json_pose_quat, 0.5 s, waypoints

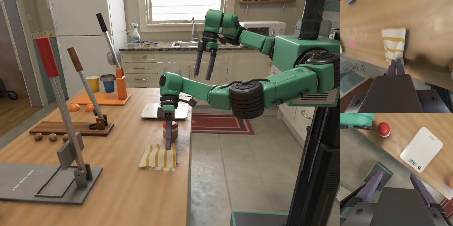R 417 -88 212, 18 11 -98, 53 -85 0, 80. L 533 224 43, -1 54 -84, 2 -84 -54, 4. Camera 445 932 485, 10 -91 -41, -99 -10 -2
{"right": {"position": [0.417, -0.088, 0.212], "rotation": [0.028, -0.956, -0.275, -0.102], "gripper": 0.080}, "left": {"position": [0.533, 0.224, 0.043], "rotation": [0.283, -0.959, -0.009, 0.001], "gripper": 0.004}}

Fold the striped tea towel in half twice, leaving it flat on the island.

{"right": {"position": [0.417, -0.089, 0.211]}, "left": {"position": [0.534, 0.191, 0.029], "rotation": [0.273, -0.960, -0.065, 0.018], "gripper": 0.000}}
